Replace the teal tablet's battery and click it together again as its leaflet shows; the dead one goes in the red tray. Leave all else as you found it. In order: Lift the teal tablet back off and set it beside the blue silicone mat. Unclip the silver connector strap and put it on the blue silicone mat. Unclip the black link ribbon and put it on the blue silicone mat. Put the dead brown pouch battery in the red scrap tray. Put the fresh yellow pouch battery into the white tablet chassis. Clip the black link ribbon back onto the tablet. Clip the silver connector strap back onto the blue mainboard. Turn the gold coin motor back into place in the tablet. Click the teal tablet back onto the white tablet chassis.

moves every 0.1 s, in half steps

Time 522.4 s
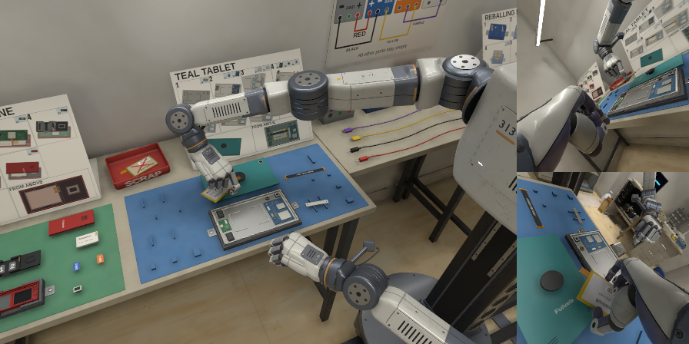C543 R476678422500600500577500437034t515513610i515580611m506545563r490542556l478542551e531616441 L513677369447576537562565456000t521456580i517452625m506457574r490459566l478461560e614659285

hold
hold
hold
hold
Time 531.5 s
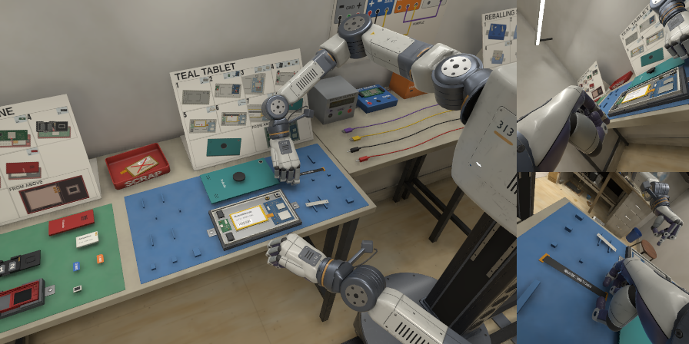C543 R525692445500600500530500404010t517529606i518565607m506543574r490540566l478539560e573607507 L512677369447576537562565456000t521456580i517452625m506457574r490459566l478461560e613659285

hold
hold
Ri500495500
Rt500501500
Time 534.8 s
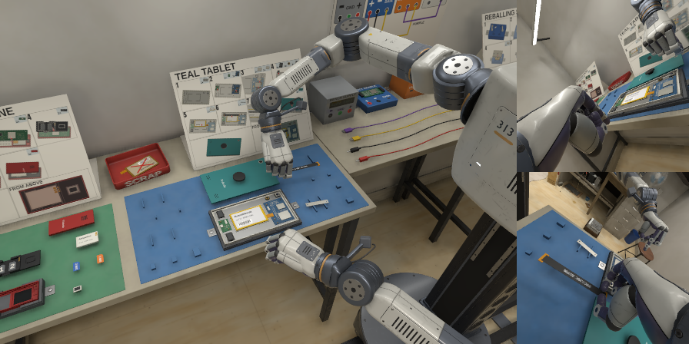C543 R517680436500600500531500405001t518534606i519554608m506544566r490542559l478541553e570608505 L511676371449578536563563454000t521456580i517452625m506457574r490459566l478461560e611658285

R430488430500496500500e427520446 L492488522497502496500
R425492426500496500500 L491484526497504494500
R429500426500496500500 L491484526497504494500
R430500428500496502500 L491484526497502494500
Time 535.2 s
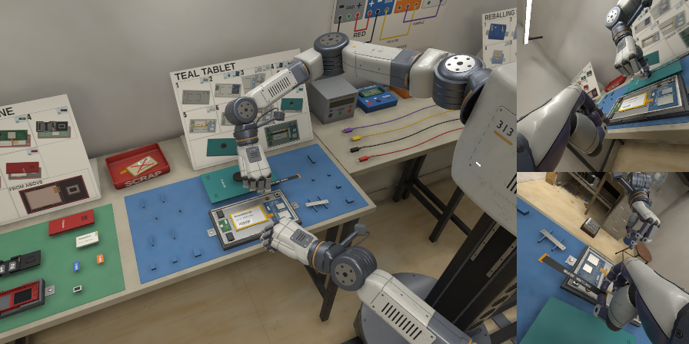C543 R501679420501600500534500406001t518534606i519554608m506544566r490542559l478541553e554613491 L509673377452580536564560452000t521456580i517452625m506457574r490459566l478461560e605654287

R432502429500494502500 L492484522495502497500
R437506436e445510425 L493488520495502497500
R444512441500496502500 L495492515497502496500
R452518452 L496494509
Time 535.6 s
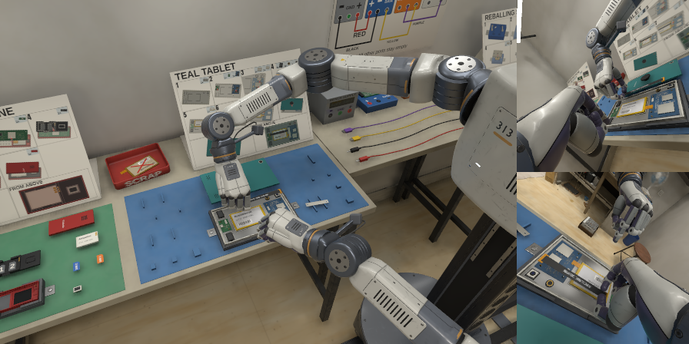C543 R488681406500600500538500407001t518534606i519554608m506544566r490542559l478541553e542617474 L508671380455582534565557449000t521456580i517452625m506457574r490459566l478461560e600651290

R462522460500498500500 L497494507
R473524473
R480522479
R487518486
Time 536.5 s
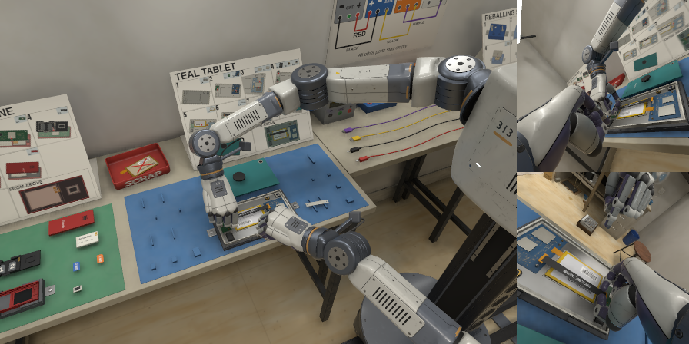C543 R482687400500600500538500408001t518534606i519554608m506544566r490542559l478541553e536621461 L508670381455582534565557449000t521456580i517452625m506457574r490459566l478461560e600650290

L494502511
R500500500498500500500 L487506527
R500502500 L475510551
R500504500 L464516570
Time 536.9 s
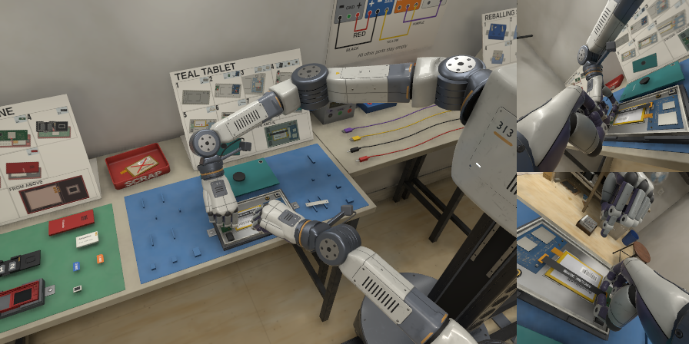C543 R482687400500600499538499408001t518534606i519554608m506544566r490542559l478541553e536621461 L503672389455582535565557449000t521456580i517452625m506457574r490459566l478461560e596651296

R500506500 L460520581500502498500
R500506500 L460524581e460482581
L469532561e469480563
L481540540e484492546
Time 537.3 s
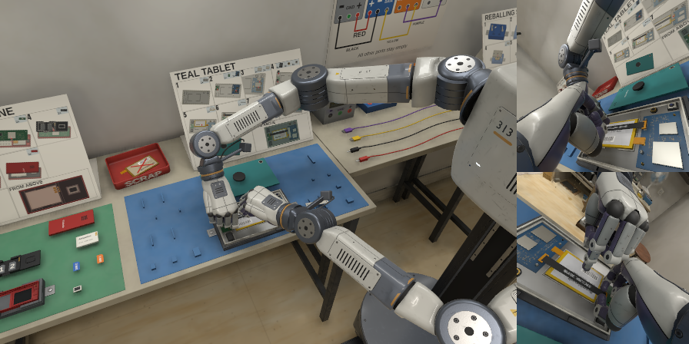C543 R482688400500600499538499408001t518534606i519554608m506544566r490542559l478541553e536622461 L496679404456583535565556448000t521456580i517452625m506457574r490459566l478461560e588648312

L491538516e497506529
R502500498500500500500 L497530505e505510515
L500526498e505508505
L502526498e505508503
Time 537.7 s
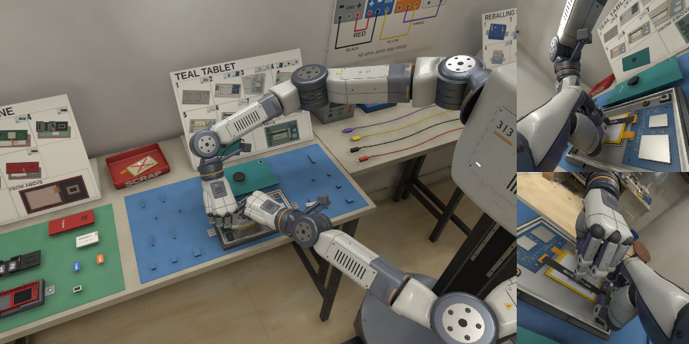C543 R482688400500600499538499407001t518534606i519554608m506544566r490542559l478541553e536622461 L495684405455582535565557449000t521456580i517452625m506457574r490459566l478461560e589649316

L502524498e505508503
L501528496e507510503
L501530496e505508503
Rt500503499i501494497 Le503504504
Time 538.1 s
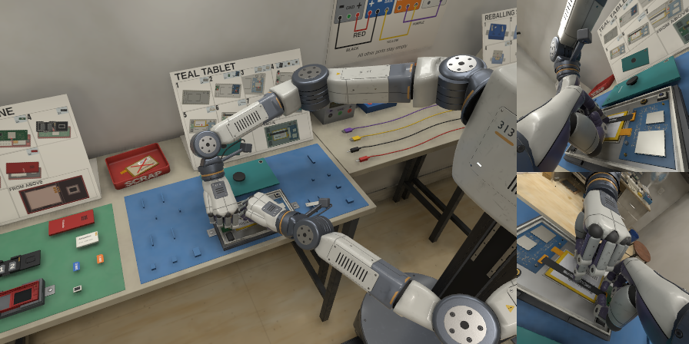C543 R482688400500600500538500407001t518534607i519554608m506544566r490542559l478541553e536622461 L496685405455582536564558449000t521456580i517448626m506457574r490459566l478461560e589651316

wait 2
Rt500502499i500496497
Rt500501499i500499499 Li501505498
Rt500499500i500501500 Li501506498
Rt500496501i500504500 Li501505498
Rt500494501i500506500 Li501507498
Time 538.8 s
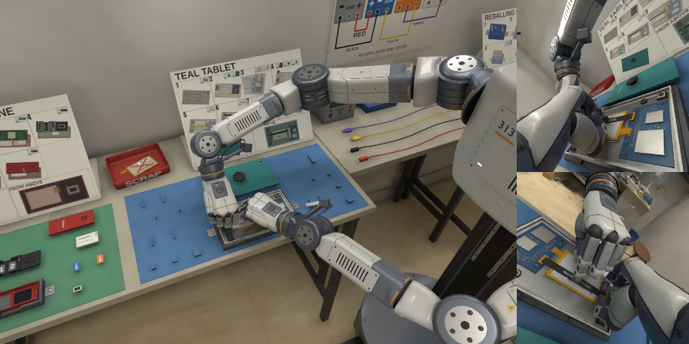C543 R482688400500600499538500407002t517532607i519555609m506544566r490542559l478541553e537622461 L496685405455582536564558449000t521456580i516448626m506457574r490459566l478461560e590651316

Rt500488499i499515499m500499504r500499503l500499502 L496526499497498496500
R496502503t500491499i499511499m500500506r500498503l500499504 Li501508498
Rt500498499i498508499m500500506r500498504 Li502509497
Rm500500505r500499503l500500503 Li502510496
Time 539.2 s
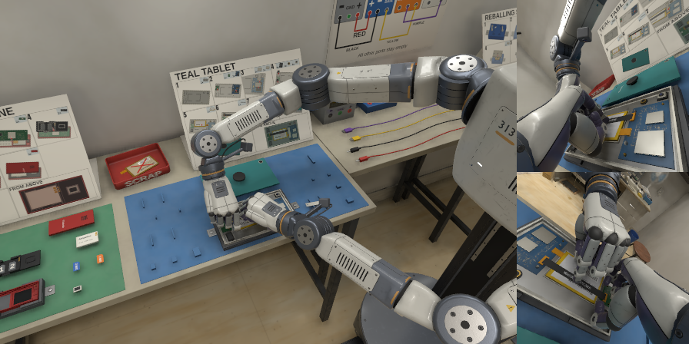C543 R482687400500600499538500407019t517522607i518568608m506544571r490540562l478540556e537622461 L496685405455582536564558449000t521456580i517449626m506457574r490459566l478461560e590651316

Ri499500500
Rr500500502l500500502 L498526498
Rt500501500r500501503l501499502 Li502514495
Li502515494
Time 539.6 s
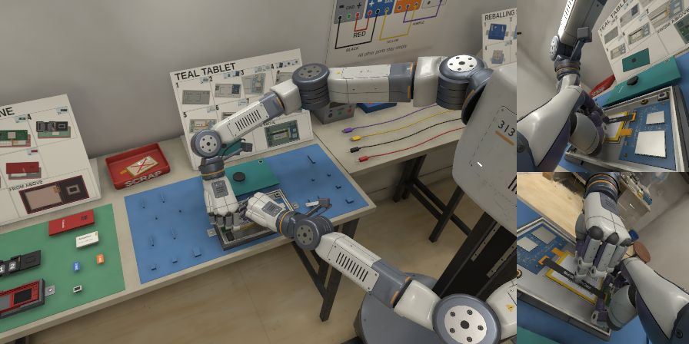C543 R482687400500600499538500407016t517525607i517568608m506543574r490540565l478540559e537622461 L496685405454581536564558449000t521456580i517449625m506457574r490459566l478461560e590651317

Li502514495
Li502512495
R496502501 Li502512495
L499522496i502512495
R496500503 L502500498498500498500
R496498503 L502476498500502498500
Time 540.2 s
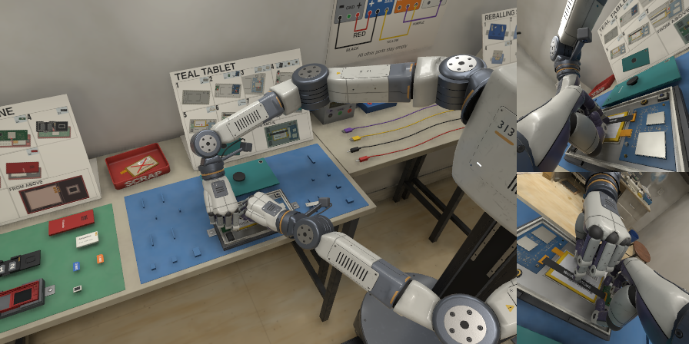C543 R482687400500600499538499407015t517526607i517568608m506543574r490540566l479539560e537622461 L496684405455582536564558449000t521456580i517452624m506457574r490459566l478461560e590651316

R498490500 L505454493500502500500i502513495
R502482500 L509448482503500504500i500501500e495482464
R511478502 L520466454503496504500i499496502
R521478504 L531488425503496504500i498494502
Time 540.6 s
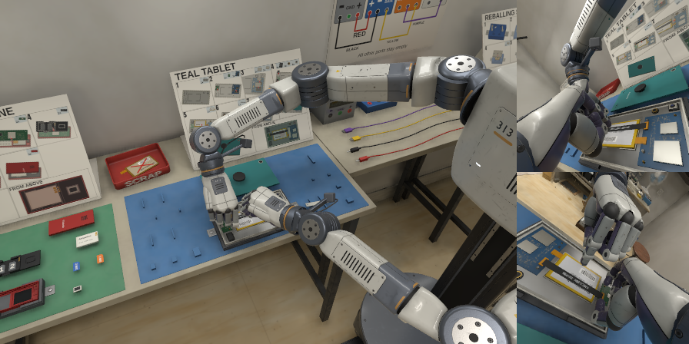C543 R482684400500600499538499407015t517526607i517568608m506543574r490540566l479539560e537620463 L498676400453581536564559450000t521456580i519458622m506457574r490459566l478461560e590648308

R541472511500504500500 L537502412503496504500
R564468517500506500500e532474575 L536508410505496503500
R584474523500506500500 L536508418505498503500i499496502
R596484527500506500500 L533508425503498504500
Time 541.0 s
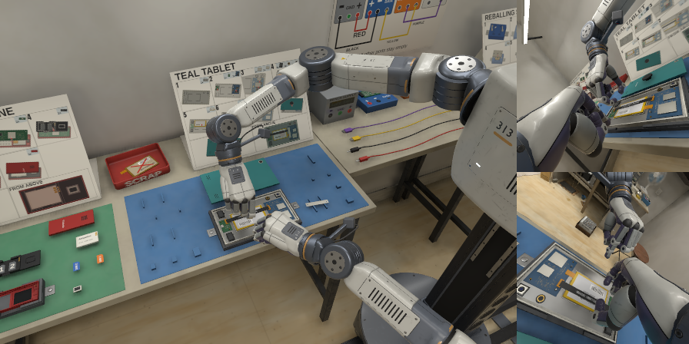C543 R495678404499600500535500406015t517526607i517568608m506543574r490540566l479539560e543616478 L506676381450578537563562454000t521456580i518455624m506457574r490459566l478461560e601653291

R603494528500508498500 L527508436503498504500i500498501e549514454
R602498526500508498500 L520504452503498504500i500499500
R601502528500508498500 L514504467
R601504528500508498500 L508504478
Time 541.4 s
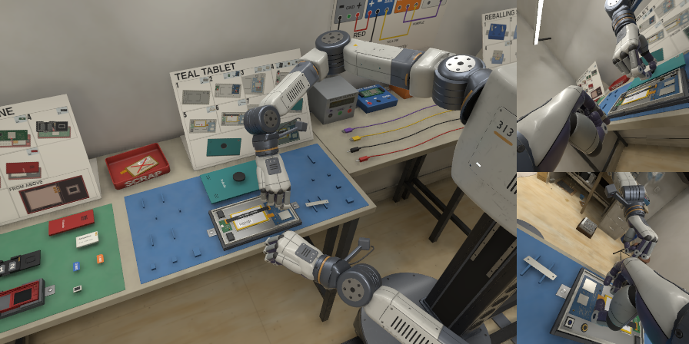C543 R517677410499600500529500404015t517526607i517568608m506543574r490540566l479539560e556612494 L511677370448577537562564456000t521456580i518453624m506457574r490459566l478461560e610655283

R598506527500506498500 Li500501500
R590512524500506498500 Li500502500
R575518519500506498500 L500500500i500501500
R555520514500504500500 Li500499500
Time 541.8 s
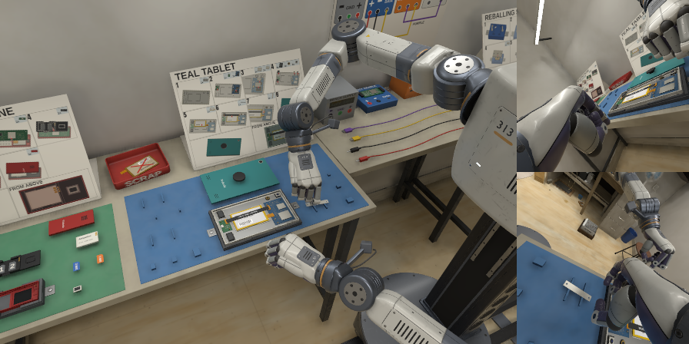C543 R537680415500600500524500403015t517526607i517568608m506543574r490540566l479539560e569608504 L512677369448577537562564456000t521456580i517454624m506457574r490459566l478461560e611655282

R536518510500502500500
R523516506500502498500
hold
Li500498501
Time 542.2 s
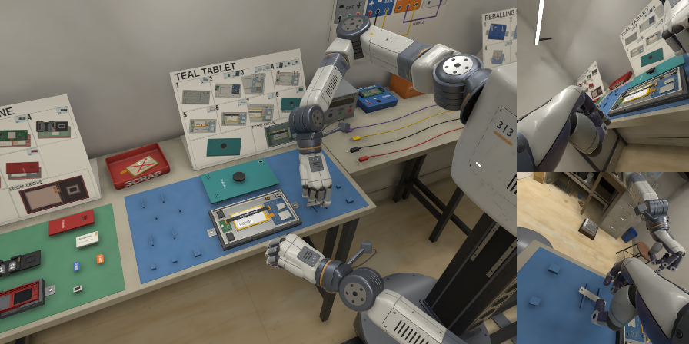C543 R542683417500600500522500403015t517526607i517568608m506543574r490540566l479539560e572608506 L512677369448577537562564456000t521456580i518454624m506457574r490459566l478461560e611655282

R500500500
hold
R500502500 Li499499500
R498514500
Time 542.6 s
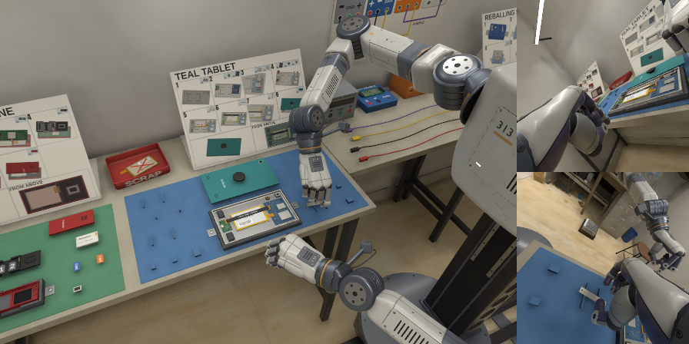C543 R542683417500600500523500403015t517526607i517568608m506543574r490540566l479539560e572608506 L512677369448577537563564456000t521456580i518453624m506457574r490459566l478461560e611655282

R498526500
R500530500
R500530500
R500524502
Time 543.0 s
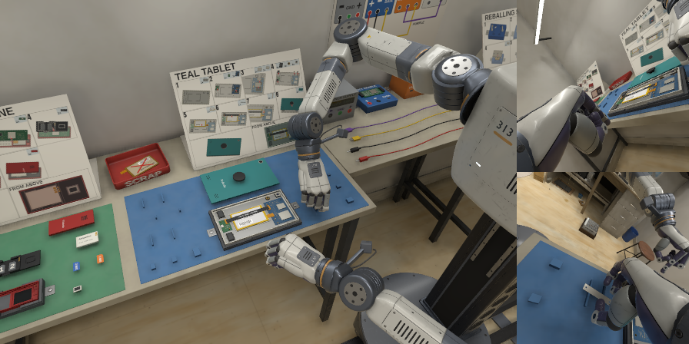C543 R542689417500600500523500403015t517526607i517568608m506543574r490540566l479539560e570609505 L512677369448577537563564456000t521456580i518454624m506457574r490459566l478461560e611655282

R500516502
hold
hold
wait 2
Rt501505500i501495500
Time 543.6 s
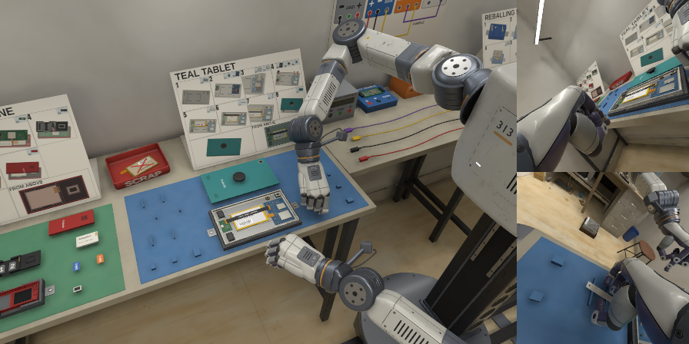C543 R542691417500600500523500403015t517526607i517568608m506543574r490540566l479539560e570610505 L512677369448577537563564456000t521456580i518454624m506457574r490459566l478461560e611655282

hold
Rt500504500i500495500
Rt500502500i501495500
Ri501495500
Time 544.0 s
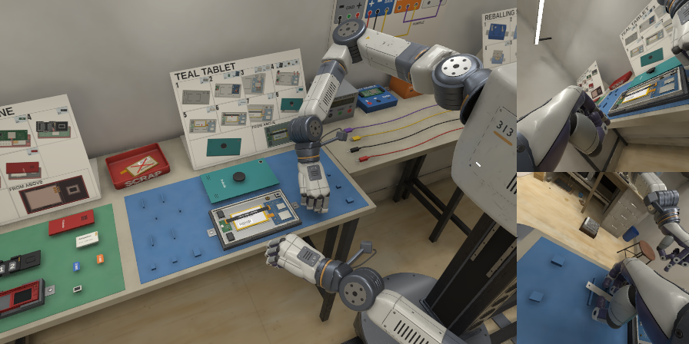C543 R542691417500600500523500403008t518530607i518562608m506543574r490540566l479539560e570610505 L512677369448577537563564456000t521456580i518454624m506457574r490459566l478461560e611655282

Rt500502500i501495500
Rt500503500i500496500
Rt500504500
Rt500504500
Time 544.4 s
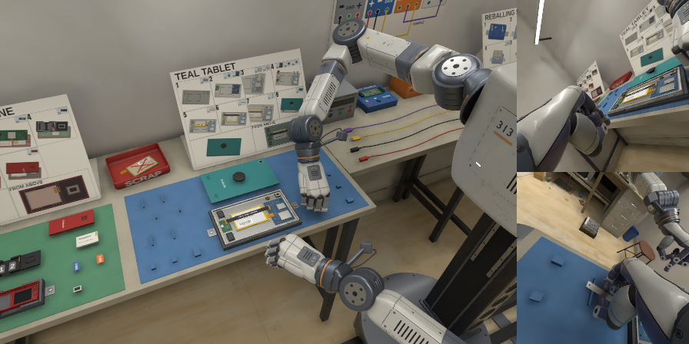C543 R542691417500600500523500403002t518533607i519557608m506543574r490540566l479539560e570610505 L512677369448577537563564456000t521456580i518454624m506457574r490459566l478461560e611655282

Rt500499499
Rt500501498i500497498r500500499l500500499
Rt500502498i501495498m500500497r500500497l500500497
Ri501496498
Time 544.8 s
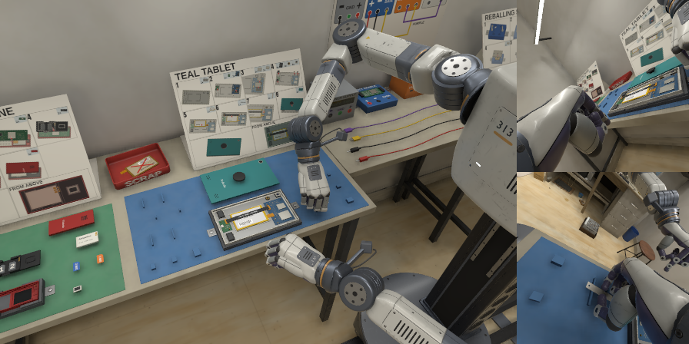C543 R542691417500600500523500403001t518534606i519556607m507543572r491540565l479539558e570610505 L512677369448577537563564456000t521456580i518454624m506457574r490459566l478461560e611655282

Rt501503499i501496499m500500497r500500497
Rt500504499m500500497r500500497l501501498
R500502500m500500497l501501498
Rt500504499i500496499m500500497r499500497l500501498
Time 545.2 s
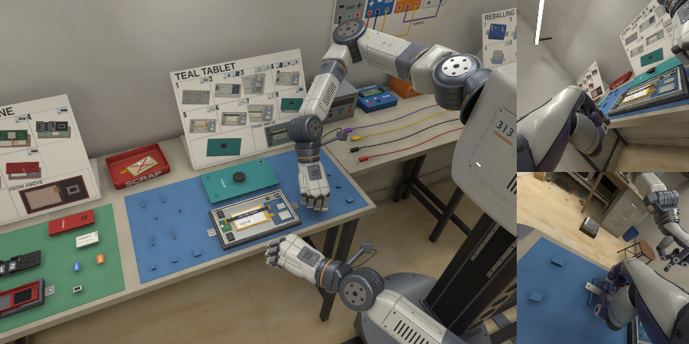C543 R542690417500600500523500403000t517535606i519555608m507543569r491540561l479540555e570610505 L512677369448577537562564456000t521456580i518454624m506457574r490459566l478461560e611655282

hold
R500498500m500501498r499501498l500501498
R500494500
R500486500t501502499m500501498
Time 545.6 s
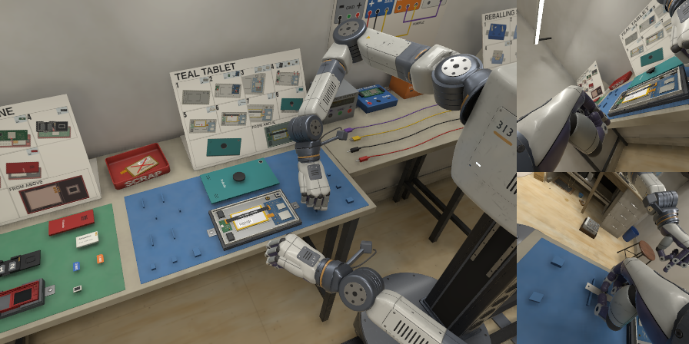C543 R542690417500600500523500403000t517536606i519554608m507544566r490541559l479541553e570610505 L512677369448577537563564456000t521456580i518454624m506457574r490459566l478461560e611655282

R500480500i500499499m500500499r500501499
R500478500t500501499m500500501r500501500l500499501
R500478500t500500499i500500499m500499502r500500501
R500486500m500499503r500500502l500499502
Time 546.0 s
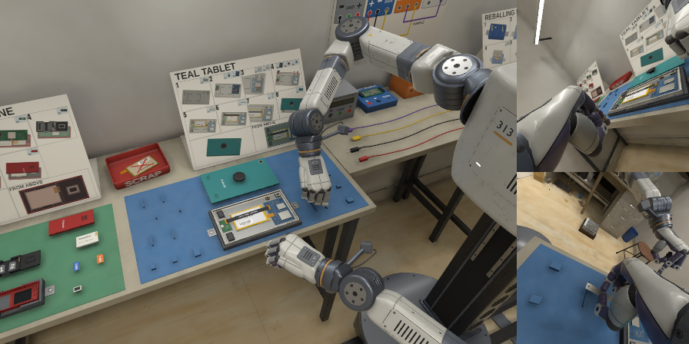C543 R542685417500600500523500403000t517535605i519554607m507544567r490541559l478540554e571608506 L512677369448577537562564456000t521456580i518454624m506457574r490459566l478461560e611655282

Rm500500503r500499503l501499502
R500500500m500500503
Rt501502500i501498499m500500501r500500501
R498498500t501503500i501497499m500500498r500501498l500501499
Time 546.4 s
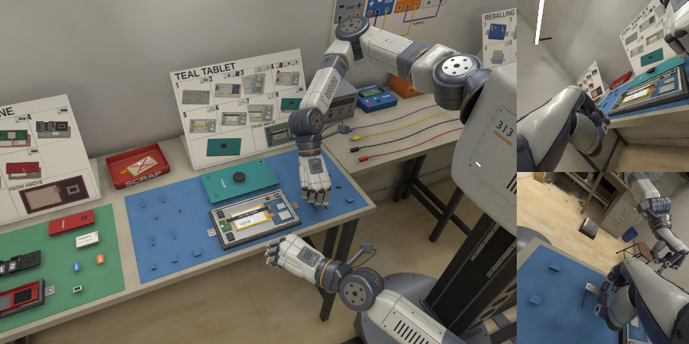C543 R542685417500600500523500403000t517536605i519554607m507544570r490541562l479540556e571608506 L512677369448577537563564456000t521456580i518454624m506457574r490459566l478461560e611655282

R494492499500504502500l500501498
R489486496500508502500t500503499m500500497r500500497
R483482495500520500500t500502499m500501498r500501498l500500498
R477482494500534500500i500498499r500500499l500500499
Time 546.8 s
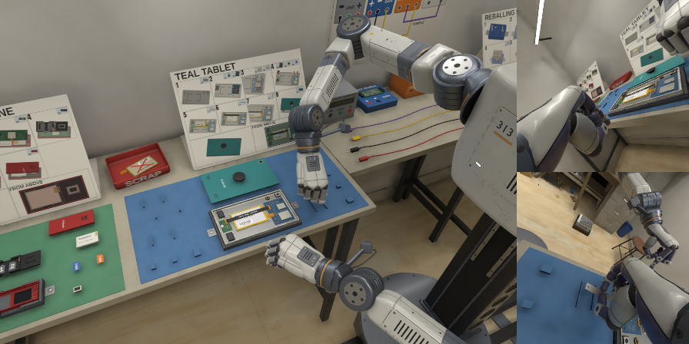C543 R539682416500600500511500401000t517536606i520554608m507544566r490542559l478540553e572608506 L512677369448577537563564456000t521456580i518454624m506457574r490459566l478461560e611655282

R468484494500546500500t500501499m500500501r500500501l501500501
R464486490500552500500i499499499m500499502r500499502
R459490489500554500500m500499503r500499503l501499502
R459494489498552500500t501500500m500500503l500499502
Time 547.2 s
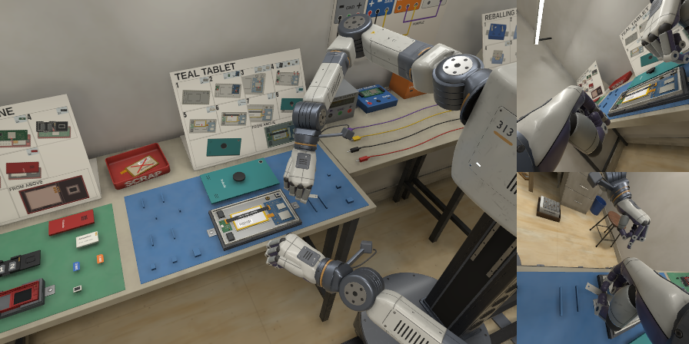C543 R532679415500600500478500402000t517536606i519554608m507543568r490541561l479540555e573607507 L512677369448577537562564456000t521456580i518454624m506457574r490459566l478461560e611655282

R460498491500554500500r500500502l500499502
R460500491500554500500m500500502r500500502l500500502
R460500491500554500500m500500502e477506486
R459502489500554502500e472506483
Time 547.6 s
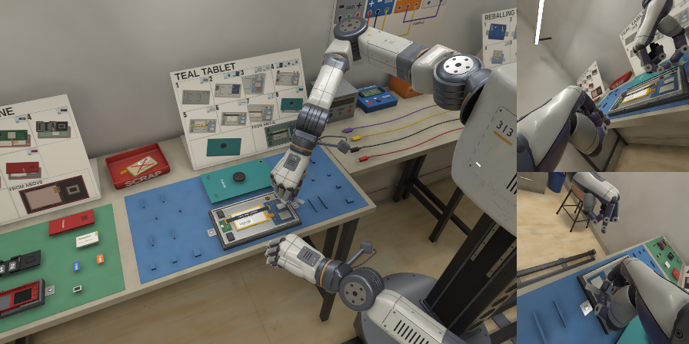C543 R522679412501600500438500422000t517535606i519554608m507543571r490541563l479540557e569608505 L512677369448577537563564456000t521456580i518454624m506457574r490459566l478461560e611655282

R459502489500554502500
R462506491500552500500
R466510492500546500500
R470512493500542502500
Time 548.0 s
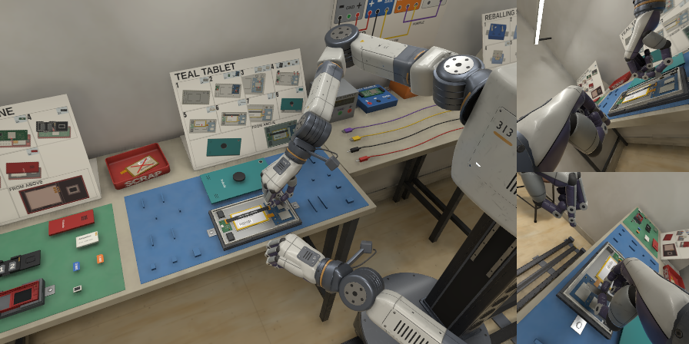C543 R515680410500600500416500446000t517535606i519554608m507544571r490541563l479540557e563611500 L512677369448577537563564456000t521456580i518454624m506457574r490459566l478461560e611655282

R477514494500536502500
R481516495500530500500
R485518497500520500500
R487522496500510500500
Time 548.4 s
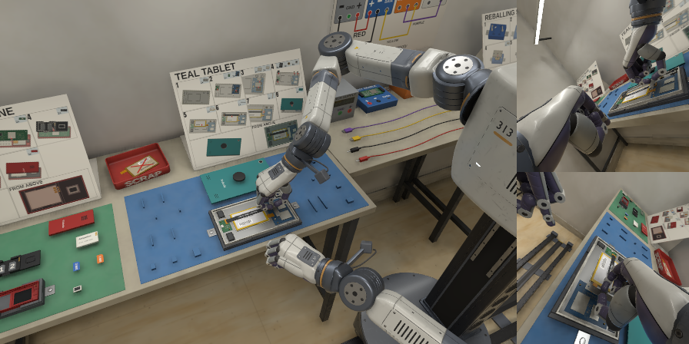C543 R510684409500600500406500466000t517535606i519554608m507544571r490541563l479540557e558615496 L512677369448577537563564456000t521456580i518454624m506457574r490459566l478461560e611655282

R489520498
R493514497
hold
hold
hold
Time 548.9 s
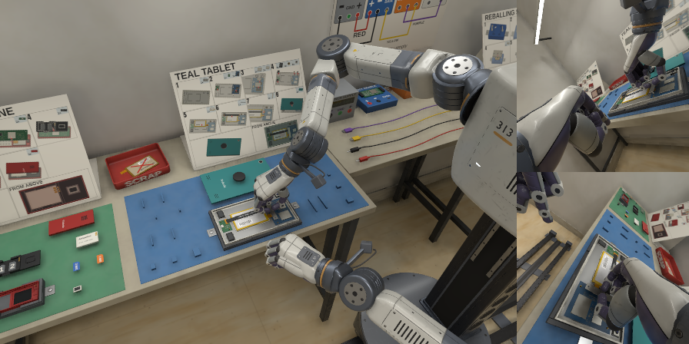C543 R509687409500600500406500467000t517535606i519554608m507544571r490541563l479540557e557617494 L512677369448577537562564456000t521456580i518454624m506457574r490459566l478461560e611655282

R498500502502504500500
R499502504502506500500
R500504502502504500500
R502506502
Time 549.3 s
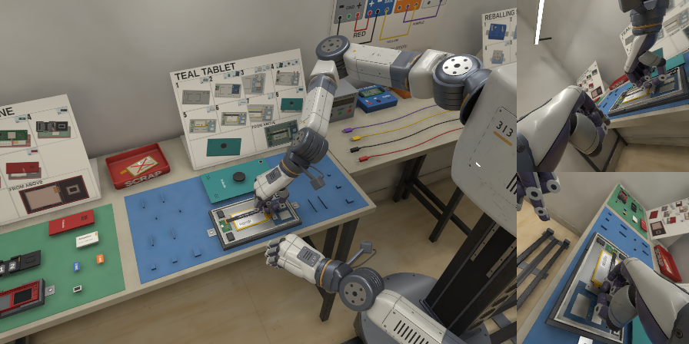C543 R509687409500600501405500470000t517535606i519554608m507544571r490541563l479540557e557617494 L512677369448577537563564456000t521456580i518454624m506457574r490459566l478461560e611655282

R500510500
R500514500
R502518500
R502522500t500502500i500498500
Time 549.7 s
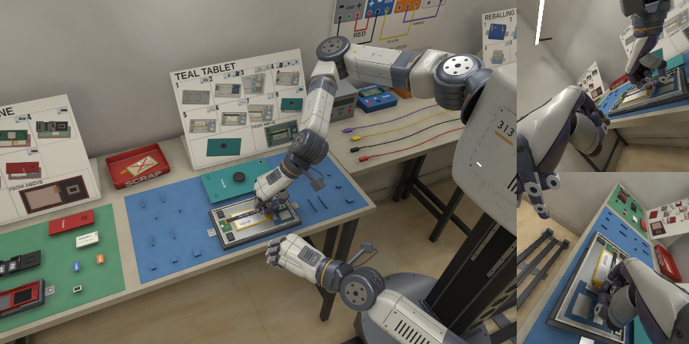C543 R509688409499600501405500470000t517536605i519554607m507544571r490541563l479540557e557618493 L512677369448577537562564456000t521456580i518454624m506457574r490459566l478461560e611655282

R500522500t501503499i501496499m500500497r500500498l500500498
Rt501503500r500500497
R500510502l501501498
R502500500m500500497r500501497l501501498
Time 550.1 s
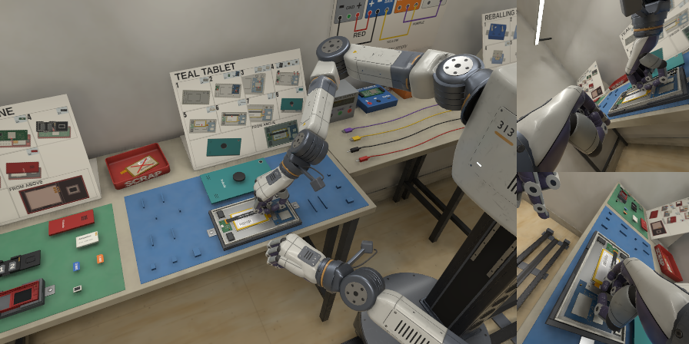C543 R509688409500600501405500470000t518536605i519554607m507544568r490541561l479540555e557618494 L512677369448577537562564456000t521456580i518454624m506457574r490459566l478461560e611655282

R502498500
hold
Rm500501499l500500499
Ri500497499r499501499
Rt500502499i500498499
R500500500t500499500i499502499m500499502r500500501l500500501
